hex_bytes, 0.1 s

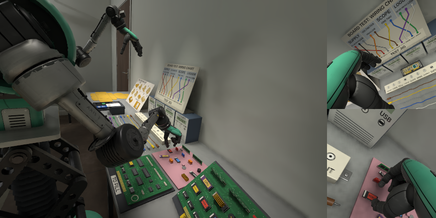R 81 435 710, 0 100 -2, 92 1 40, 14, tips 15 26 124, 15 67 126, 6 43 74, -10 40 66, -21 39 60. L -190 -20 931, 0 100 0, -82 0 -57, 96, tips 15 12 123, 21 -106 124, 4 -106 125, -13 -107 122, -28 -104 102. Base. Camera 478, 3 31 95, 100 -9 0

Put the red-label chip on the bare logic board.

8007F9827800800800D8B800800800800800800800800800800800800800800800800800800800800800000800800800800800800800800800800800800800800800800800800
